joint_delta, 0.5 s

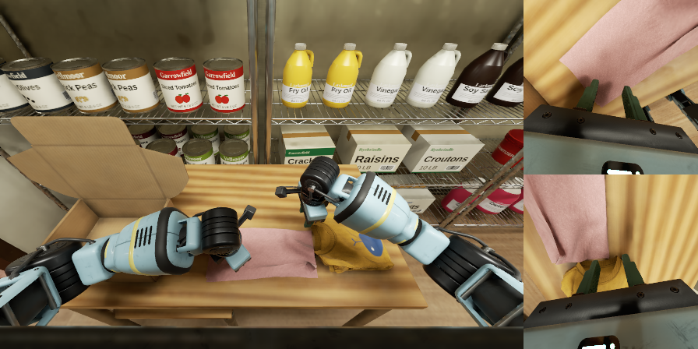R joints 60 25 -57 98 -134 100 -43, 478 -135 900, 15 -2 -99, 98 15 14, 40. L joints 61 27 -75 119 41 -100 32, 368 78 888, 24 0 -97, -73 -66 -18, 43. Torso joints 500. Base. Head 0 44. Camera 119 0 1429, 72 0 -69, 0 -100 0

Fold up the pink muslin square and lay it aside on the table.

R521476483460517509636500 L490481506491497486577500 B500500500
